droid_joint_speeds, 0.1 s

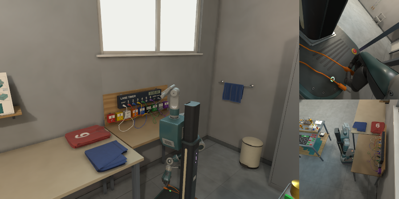R joints -22 31 -36 95 -127 49 91, 134 -78 323, 2 -4 -100, -22 97 -4, 3, tips 18 33 107, 18 58 109, 6 45 64, -10 42 57, -22 42 52. Torso joints 487. Base. Camera -601 1145 1556, 59 -76 -26, -79 -61 0

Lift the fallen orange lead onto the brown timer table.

[-0.60, 0.34, 0.14, 0.77, -0.63, -0.01, 0.39, 1.00, 0.000, 0.000, 0.000, 0.000, 0.000, 0.000, 0.000, 0.000, 0.000, 0.000, 0.000, 0.000, 0.000, 0.000, 0.000, 0.000, 0.000, 0.000, 0.00]
